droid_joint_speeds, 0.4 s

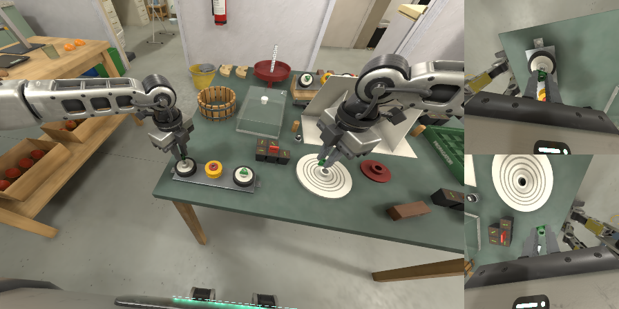R joints 98 53 -103 114 -89 82 -51, 401 -210 171, 0 0 -100, -93 -37 0, 16. L joints 84 45 -98 101 -97 79 -62, 442 191 105, 0 0 -100, 87 -48 0, 15. Torso joints 465. Base. Camera 117 6 513, 64 5 -77, 8 -100 0

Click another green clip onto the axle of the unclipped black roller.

[0.00, 0.00, 0.00, 0.00, 0.00, 0.00, 0.00, 1.00, -0.10, -0.03, -0.04, -0.06, -0.08, -0.10, -0.01, 1.00, 0.000, 0.000, 0.000, 0.000]
